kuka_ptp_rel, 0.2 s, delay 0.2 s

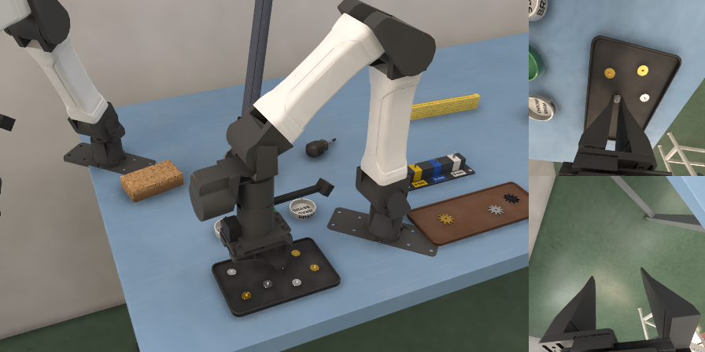R joints 1 22 78 77 89 -3, 398 -294 121, 6 2 -100, -7 100 2, 75. L joints 41 2 125 53 90 -3, 226 161 22, 0 1 -100, 69 73 0, 11. Camera 875 401 694, -75 -31 -58, -38 92 0

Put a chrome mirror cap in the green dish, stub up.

L: PTP_REL {A1 0.00, A2 0.03, A3 0.01, A4 -0.21, A5 0.00, A6 -0.04}
L: GRIP(6.3)
